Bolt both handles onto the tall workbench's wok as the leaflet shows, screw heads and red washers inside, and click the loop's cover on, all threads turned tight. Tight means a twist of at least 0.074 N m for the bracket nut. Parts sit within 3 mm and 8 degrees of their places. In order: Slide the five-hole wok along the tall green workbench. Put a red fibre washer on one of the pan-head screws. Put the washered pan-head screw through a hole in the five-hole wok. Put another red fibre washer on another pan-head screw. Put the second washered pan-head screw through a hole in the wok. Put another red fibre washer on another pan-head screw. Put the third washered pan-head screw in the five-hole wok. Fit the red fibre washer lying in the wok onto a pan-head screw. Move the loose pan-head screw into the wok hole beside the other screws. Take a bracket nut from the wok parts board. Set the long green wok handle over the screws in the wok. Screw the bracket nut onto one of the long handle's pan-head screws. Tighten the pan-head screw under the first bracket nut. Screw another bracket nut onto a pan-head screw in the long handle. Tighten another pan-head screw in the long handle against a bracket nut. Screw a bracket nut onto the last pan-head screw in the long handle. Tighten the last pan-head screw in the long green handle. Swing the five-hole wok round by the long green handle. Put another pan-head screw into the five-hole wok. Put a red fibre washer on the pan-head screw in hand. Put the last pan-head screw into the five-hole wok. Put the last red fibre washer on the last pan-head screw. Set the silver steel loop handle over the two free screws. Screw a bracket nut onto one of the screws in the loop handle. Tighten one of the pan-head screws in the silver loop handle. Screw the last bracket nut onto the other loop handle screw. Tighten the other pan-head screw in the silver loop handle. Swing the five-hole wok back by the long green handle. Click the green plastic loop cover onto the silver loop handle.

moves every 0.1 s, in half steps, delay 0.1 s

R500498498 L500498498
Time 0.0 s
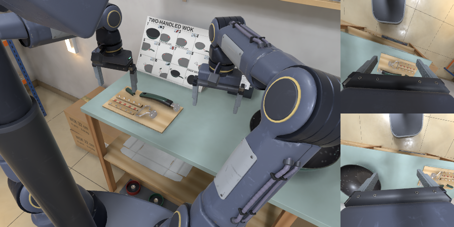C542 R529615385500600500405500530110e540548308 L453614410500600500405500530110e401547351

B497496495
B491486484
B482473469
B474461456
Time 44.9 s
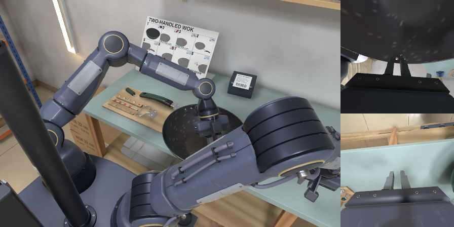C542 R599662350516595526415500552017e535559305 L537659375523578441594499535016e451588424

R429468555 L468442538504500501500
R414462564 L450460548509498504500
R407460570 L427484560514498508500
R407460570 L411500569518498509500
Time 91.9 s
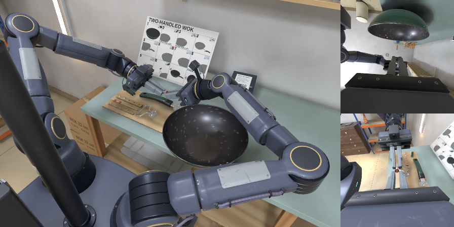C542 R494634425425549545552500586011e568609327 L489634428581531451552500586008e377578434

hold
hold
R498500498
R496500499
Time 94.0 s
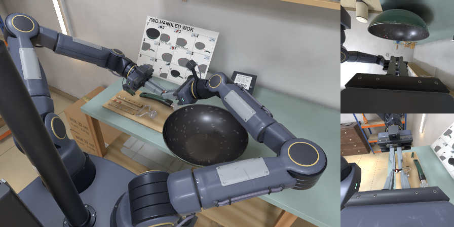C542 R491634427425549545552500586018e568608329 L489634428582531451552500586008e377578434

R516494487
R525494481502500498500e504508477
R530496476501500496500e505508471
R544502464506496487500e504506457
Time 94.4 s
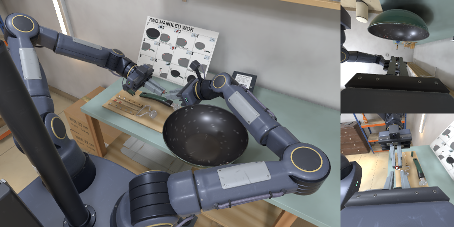C542 R495633424426549545552499586018e568609326 L489634428581531451552500586008e377578434

R563510452512490476500 L503500495
R580520439518484462500 L520506476504506501500
R590524433520482454500e495496426 L541512454507514505500
R597528428519478450500e492498422 L559520434510520508500
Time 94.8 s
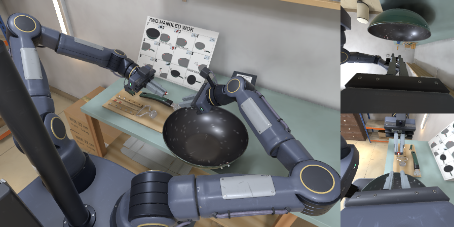C542 R509636414433559545544482588018e569609314 L492635425580532449554499584008e378578435

R598530425519476450500e489502425 L570522424512522510500
R600530425517474450500e485500428 L575524419512526510497
R591528431514476453500e485504438 L568522425510524508500
R559516457508484468500 L544514449507516505500
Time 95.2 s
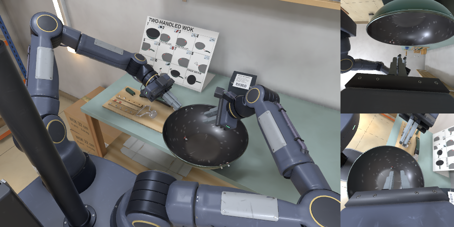C542 R529642400449573545518459589018e567609298 L507639411568541439567498574002e395579439

R521506484
hold
R496498501
hold
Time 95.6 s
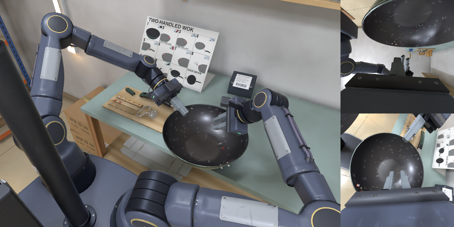C542 R535644396454577544510455589018e565610293 L511641407564543437571497571000e403579439

hold
hold
hold
hold
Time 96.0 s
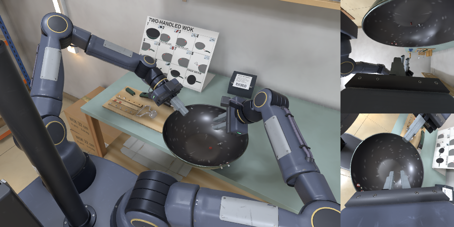C542 R535644396454577544510455589018e565609293 L511641406565543437571497571000e403579439

hold
hold
L496500501500500502514
L486502511497494515500
R498500500502498498497 L473504521495486529500
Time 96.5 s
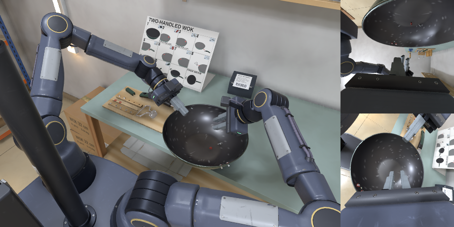C542 R535644396454577544510455589018e565609293 L510641407564544437571497571000e403579439

R498504502504490487500 L463506531493478542500
R499508506508480476500 L456508536490474548500
R499512508512470465500 L453508541491470550500
R500514510513462459497 L451510543493468550500
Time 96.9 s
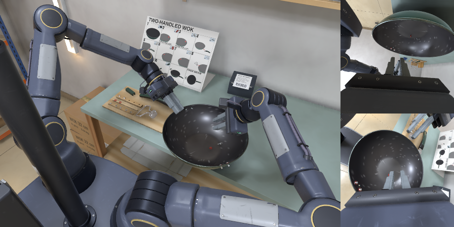C542 R535645397457579543500452588017e566609294 L504642412559557443558519579014e403570432

R502516512512458455497e505492530 L451508541495466550500
R502514512508460456500e506492531 L453508541495464550500
R502514512508458456497e504490534 L453508541496460547500
R502514512506456456500e504488534 L451508541500460545500
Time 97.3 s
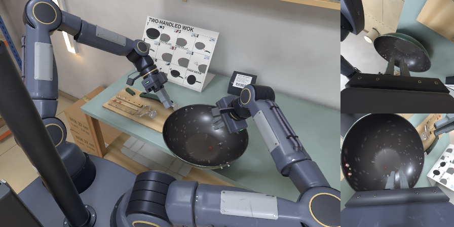C542 R536648399470587540462451578012e567607299 L494644421549573453527539588014e403561422

R502514512504456457497e502486534 L451508541502458544500
R502514512502456457500e500482536 L451506543502456542500
R502514512498456458500e502486536 L451506543503454540500
R502514510497454460500 L451506543505452538500
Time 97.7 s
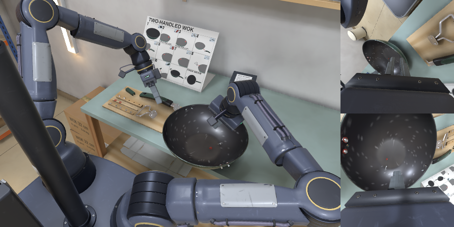C542 R537651402486592536427466559000e567604306 L485646430536587465487541590014e405556416

R502514510495454460500 L451506541509452537500
R504516509495458462500 L451506541510452535500
R501528508495468472500 L451506541512450532500
R501542504496478480500e504514524 L449504544514448532500
